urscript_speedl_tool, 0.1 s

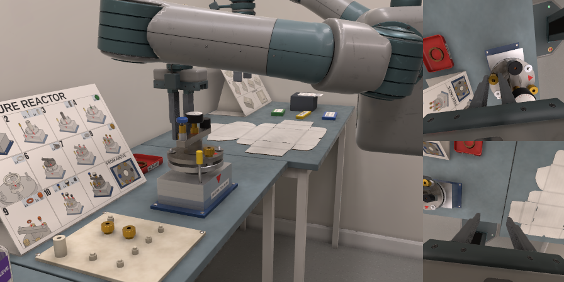R 88 145 1236, 0 100 0, 41 0 91, 70. L -78 266 1023, 0 100 0, 87 0 -48, 24. Base. Camera 414, 0 27 96, 100 2 0

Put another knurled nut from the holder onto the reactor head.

speedl(in_tool([0.000, 0.000, 0.000, 0.00, 0.00, 0.00]), a=5) # right
rq_move(115) # right
speedl(in_tool([-0.001, 0.000, 0.018, 0.00, 0.00, 0.00]), a=5) # left
rq_move(255) # left
set_base([0.000, 0.000, 0.00])
